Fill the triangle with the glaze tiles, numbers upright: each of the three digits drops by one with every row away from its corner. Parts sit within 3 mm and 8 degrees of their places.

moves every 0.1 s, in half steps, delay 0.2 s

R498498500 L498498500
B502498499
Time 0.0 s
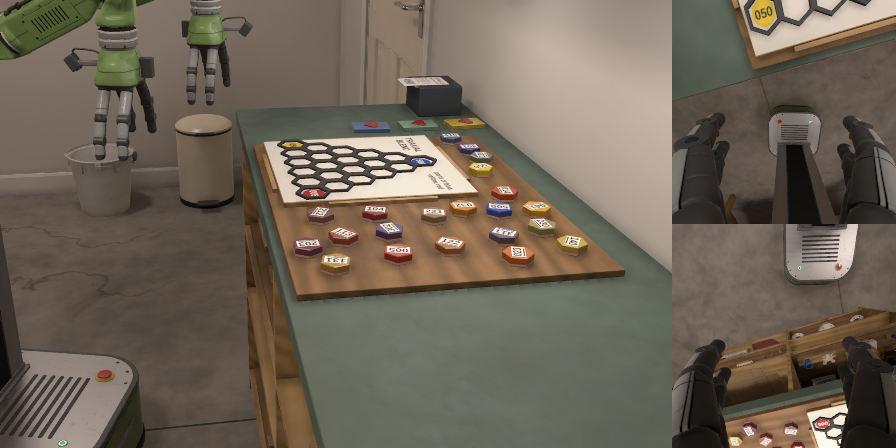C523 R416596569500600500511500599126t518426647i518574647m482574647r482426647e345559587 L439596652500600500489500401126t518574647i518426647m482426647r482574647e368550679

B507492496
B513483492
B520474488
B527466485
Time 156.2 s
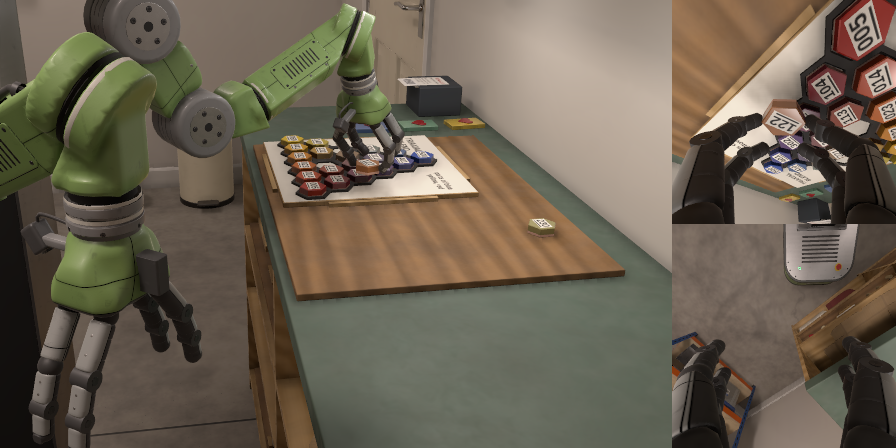C523 R454596396500600500546500589126t518426647i518574647m482574647r482426647e395560437 L519613600519594529415501553045t518530647i518469647m482475645r482525646e448579538

L439502588500528502500
L447502575500526500500
L462504550502518500500
L478504524
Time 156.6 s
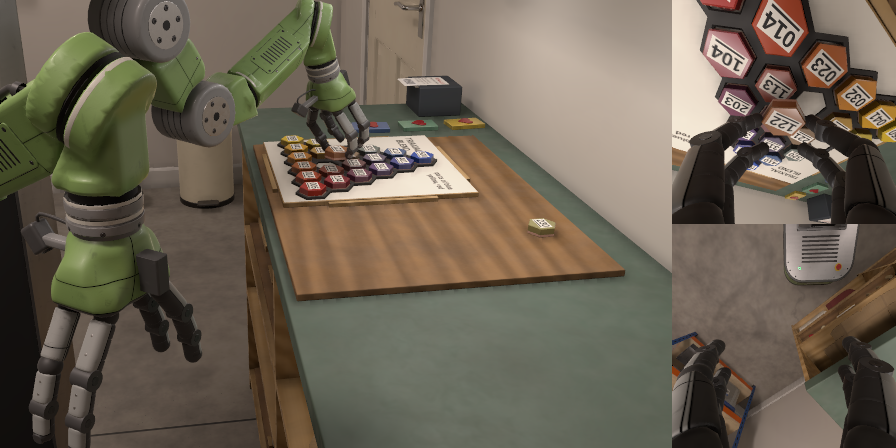C523 R454596396500600500546500589126t518426647i518574647m482574647r482426647e395560437 L504614622525594523431501572045t518530647i518469647m482475645r482525646e447577546

L491506508502502502500
L498506500
L500506498
L500504498
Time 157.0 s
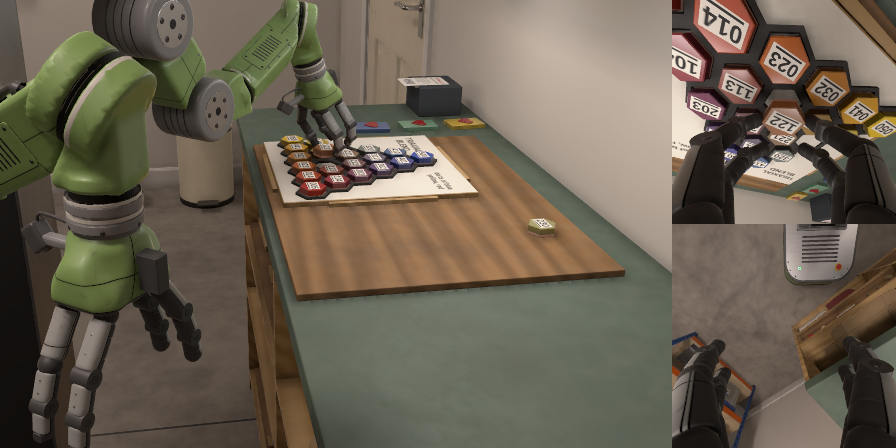C523 R454596396500600500546500589126t518426647i518574647m482574647r482426647e395560437 L500615628526594522436500577045t518530647i518469647m482475645r482525646e447577549

L498502498
hold
hold
hold
L500502498
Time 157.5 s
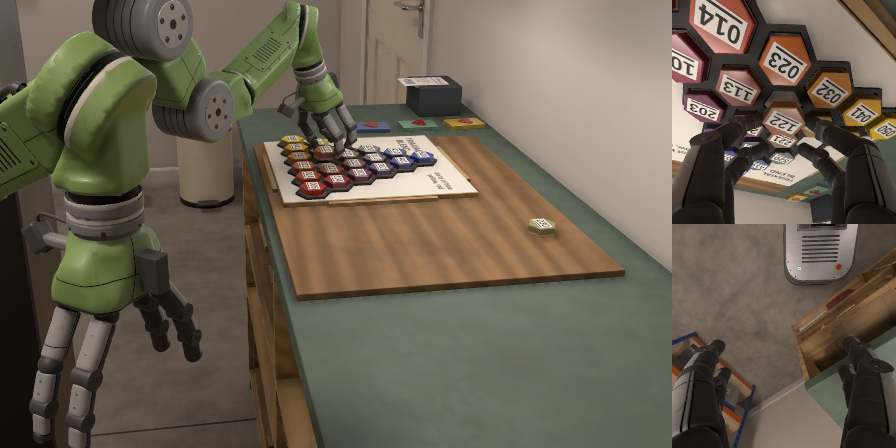C523 R454596396500600500546500589126t518426647i518574647m482574647r482426647e395560437 L501616628526594522436500577045t518530647i518469647m482475645r482525646e447577549

L502508498
L500512498
L498514500t500497499i500505499
L498512500t500499500i500502500
L498508500t500501500i500499500m500499500r500501500
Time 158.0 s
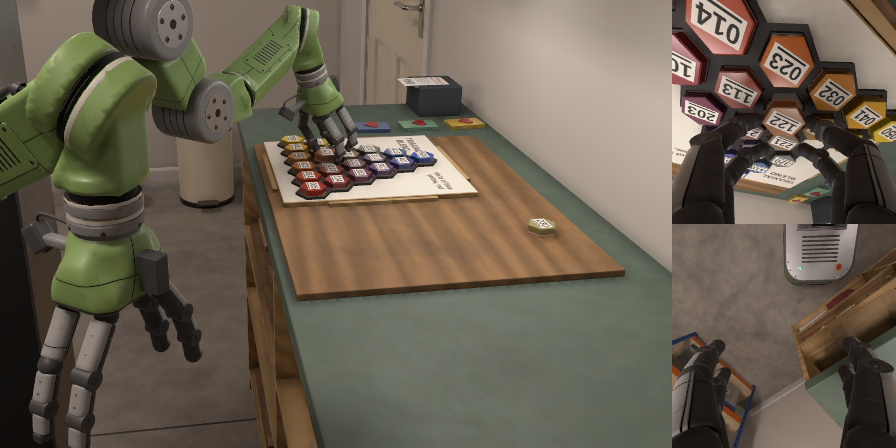C523 R454596396500600500546500589126t518426647i518574647m482574647r482426647e395560437 L501618627526594522436500577045t518530647i518469647m482475645r482525646e447577549

Lt500501500i500498500m500498500r500502500
Lt500502500i500498500m500497500r500503500
Lt500503500i500497500m500497500r500503500
Lt500503500i500497500m500497500r500503500
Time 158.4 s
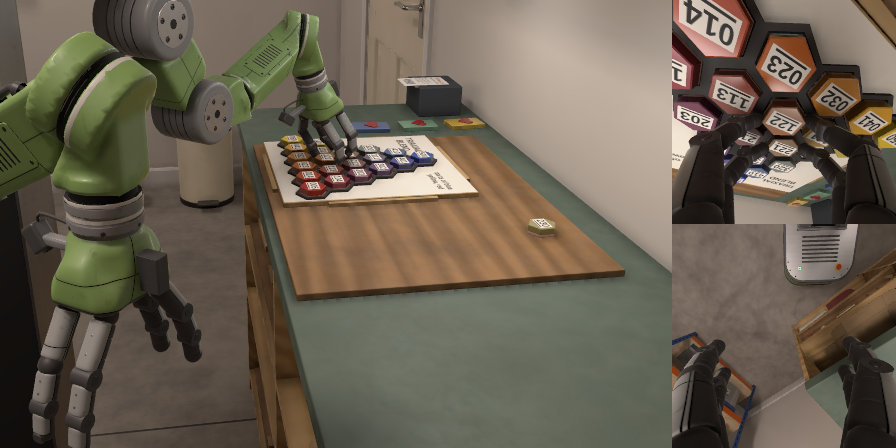C523 R454596396500600500546500589126t518426647i518574647m482574647r482426647e395560437 L501620628526594522436500576047t518531647i518468647m482474645r482525646e447578549

Lt500503500i500497500
L498496498t500503500i500496500
L498488498t500503500m500499500r500501500
L500476498t500501500i500497500
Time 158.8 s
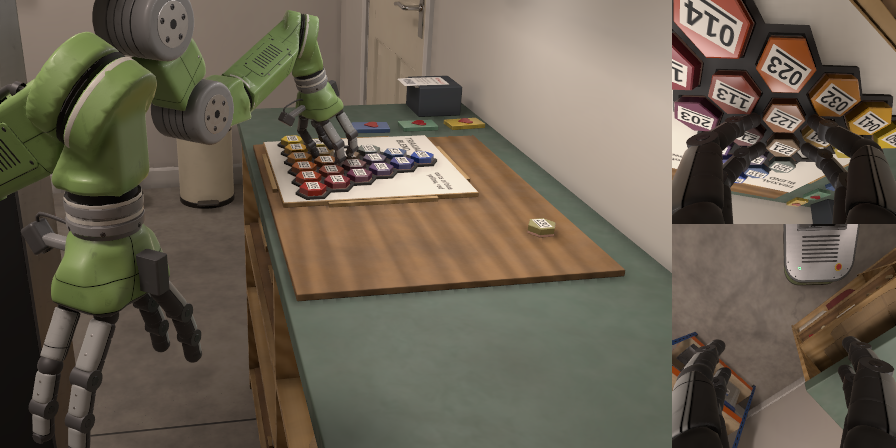C523 R454596396500600500546500589126t518426647i518574647m482574647r482426647e395560437 L501620627526594522436500576052t518534647i518466647m482471645r482529646e447578548

L507468493t500499500i500500499m500498500r500503500
L519468484i500502500m500498500r500504500
L544480463i500503500m500497501
L569492443m500497501r500503501
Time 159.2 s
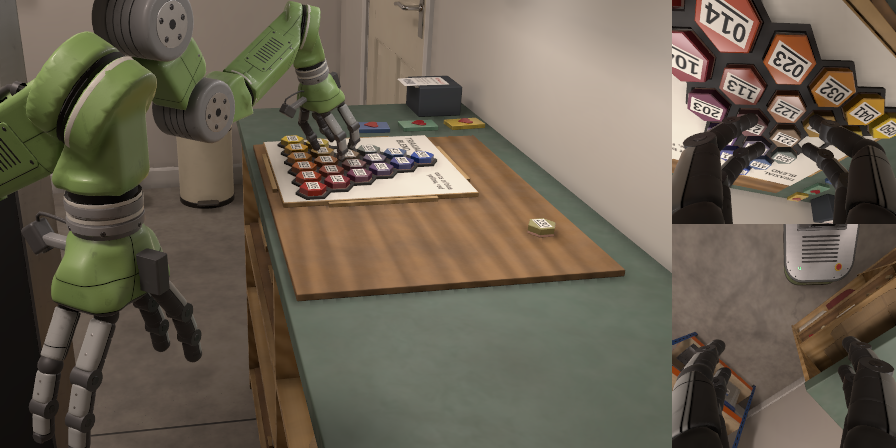C523 R454596396500600500546500589126t518426647i518574647m482574647r482426647e395560437 L502615626526594523436500576055t518535647i518463646m482470645r482530646e447577549

L590498427
L601498418
L605498416
L602500414498500498500
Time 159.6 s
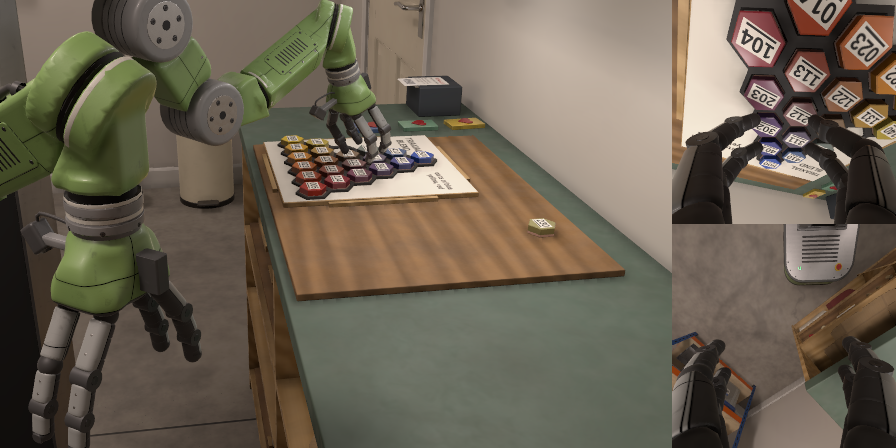C523 R454596396500600500546500589126t518426647i518574647m482574647r482426647e395560437 L518614614526594523435499576052t518534647i518466646m482467646r482534647e450577546

L602498414498498498500
L603498416
L605498416
L603498416
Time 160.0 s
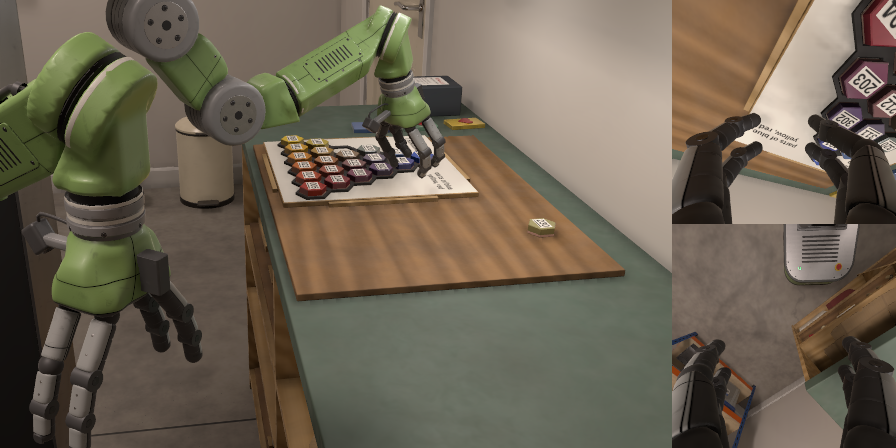C523 R454596396500600500546500589126t518426647i518574647m482574647r482426647e395560437 L541614596525594523435499576052t518534647i518466646m482467646r482534647e459575544

L603496416500500498500
L603496416
L603500416
L601504418500500498500
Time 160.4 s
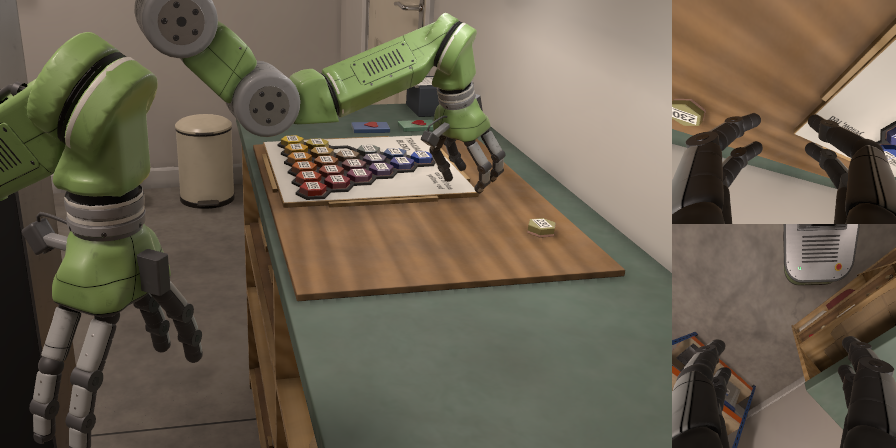C523 R454596396500600500546500589126t518426647i518574647m482574647r482426647e395560437 L563614578525594523434499575052t518534647i518466646m482467646r482534647e473571542

L592506424
L578510435
L551514458
L527514479
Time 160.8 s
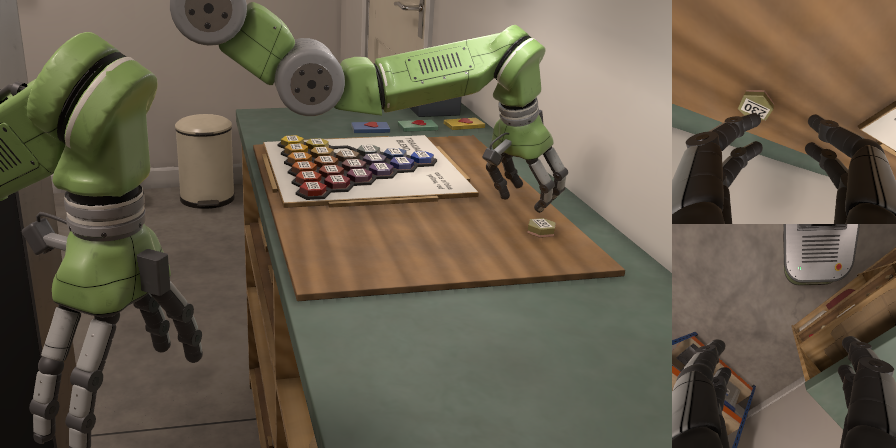C523 R454596396500600500546500589126t518426647i518574647m482574647r482426647e395560437 L584616561525594523434499575052t518534647i518466646m482467646r482534647e490561537

L507512495
L498506500
L496500501
hold
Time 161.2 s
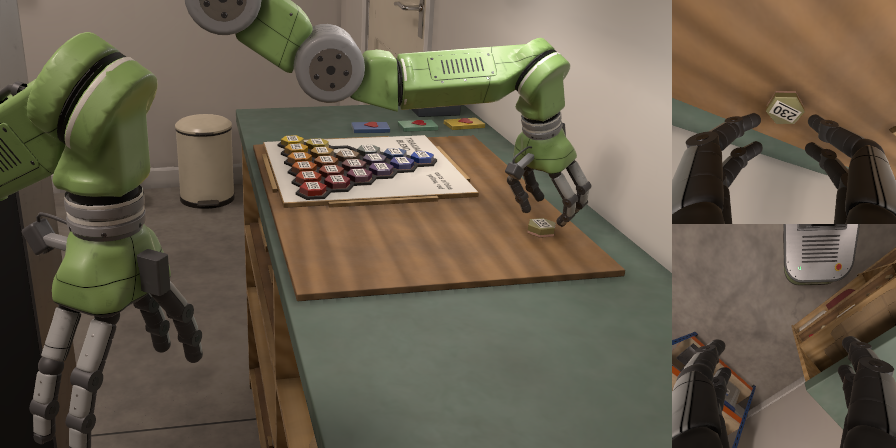C523 R454596396500600500546500589126t518426647i518574647m482574647r482426647e394560437 L590619556525594523434499575052t518534647i518466646m482467646r482534647e497556535

hold
hold
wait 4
L498512500
L498524500
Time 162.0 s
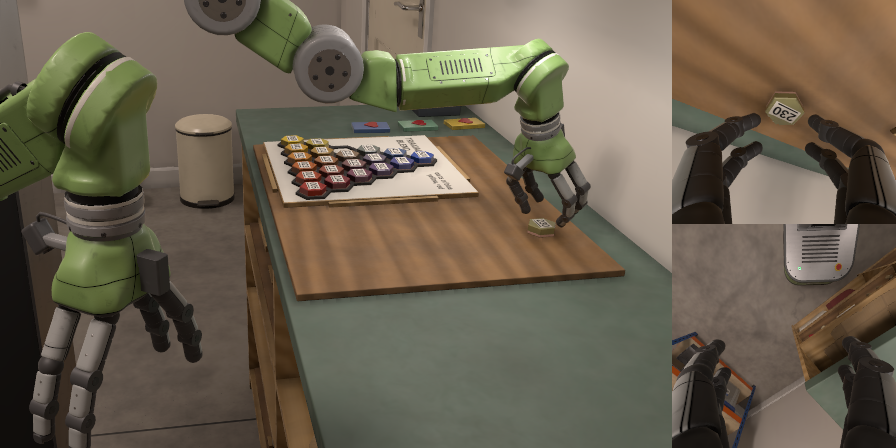C523 R454596396500600500546500589126t518426647i518574647m482574647r482426647e395560437 L590619556526594523434500575052t518534647i518466646m482467646r482534647e497556535

L496524501
L496514501t500497500i500503500m500502500r500497500
Lt500495500i500505500m500505500r500495500
Lt500495500r500495500
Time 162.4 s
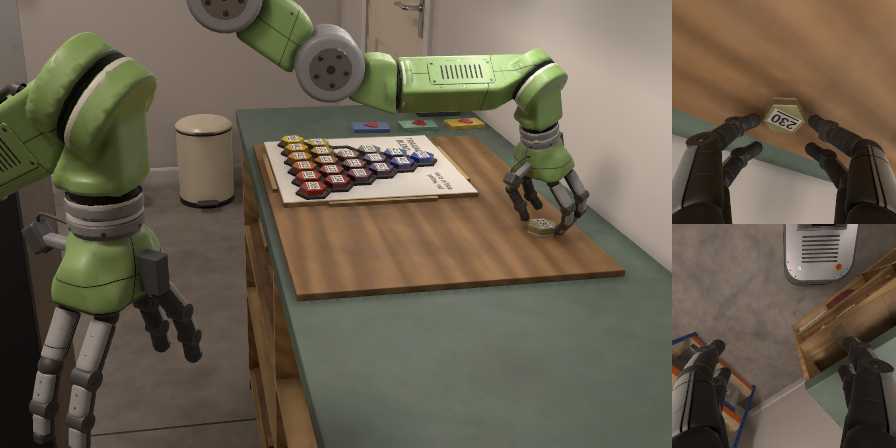C523 R454596396500600500546500589126t518426647i518574647m482574647r482426647e395560437 L590623557526594523434500575052t518534647i518466646m482467646r482534647e497556535

Lt500499500i500502500m500501500r500498500
Lt500497499i500505499m500504499r500495499
Lr500496499
Lt500495499i500507499m500504499r500495499
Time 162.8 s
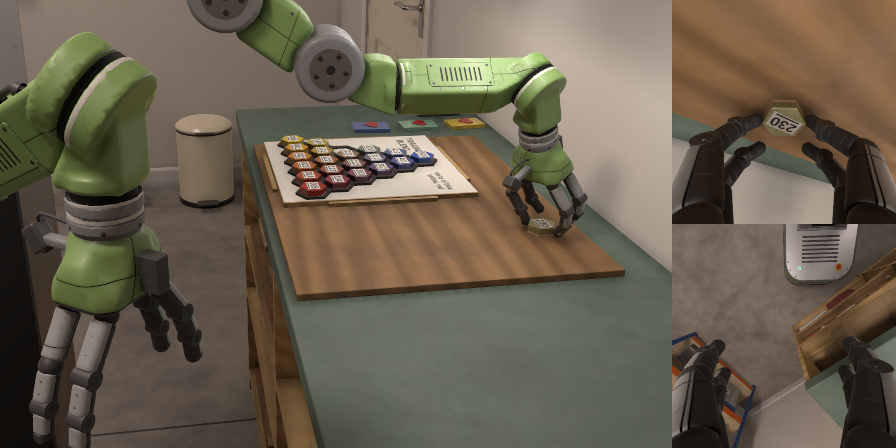C523 R454596396500600500546500589126t518426647i518574647m482574647r482426647e395560437 L590624557526594523434500575047t518531647i518468647m482470646r482530647e497556535

Lm500503500
L498496498
L498486498
L496472501
L491462508
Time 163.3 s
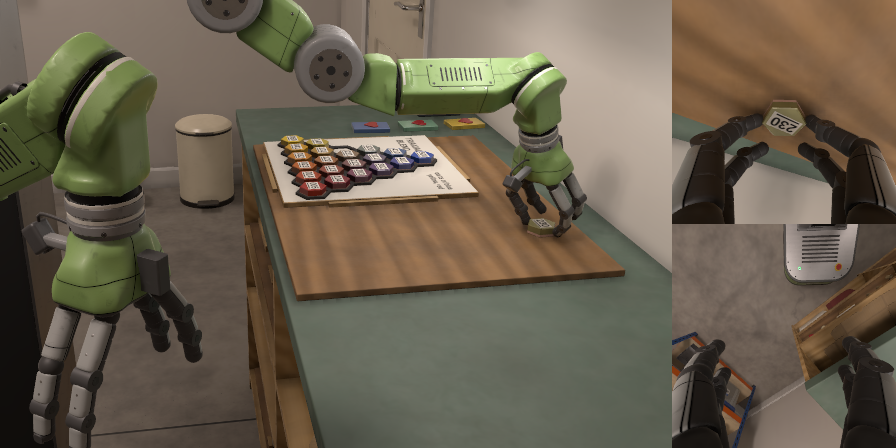C523 R454596396500600500546500589126t518426647i518574647m482574647r482426647e395560437 L590624557526594523434500575045t518530646i518469647m482475646r482525646e497556535

L481456518
L459460542
L439468568
L424482585
